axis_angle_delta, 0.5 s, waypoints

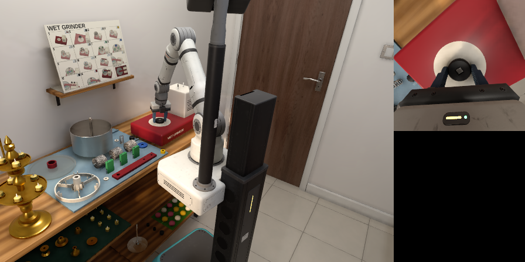R 575 -135 879, 17 -6 -98, -33 -94 0, 56. Base. Camera -656 809 1611, 62 -64 -46, -69 -72 6

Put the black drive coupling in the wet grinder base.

position: 0.0 0.3 1.8; rotation: 0.43 -0.34 -0.84 0.7; gripper: 6.3
base: 0.0 0.0 0.0
